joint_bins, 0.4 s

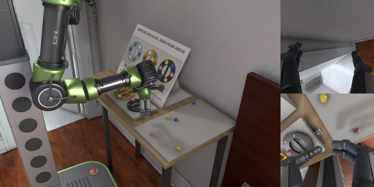R joints 2 -24 117 39 -82 105, 332 -160 56, 0 1 -100, -32 -95 -1, 22, tips 0 -21 130, 12 19 131, -12 19 131. L joints 57 28 88 9 -107 12, 452 762 259, 42 63 -66, -16 -66 -73, 126, tips 0 75 145, 12 -74 147, -12 -74 147. Torso joints 694. Base. Camera -102 -991 749, 38 75 -54, 89 -45 -1

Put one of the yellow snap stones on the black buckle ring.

197 152 110 132 81 82 46 128 128 128 128 128 128 128 128 128 128 128 128 128 128 128 255 128 128 128 128 128 128 128 128 128 128 128 128 128
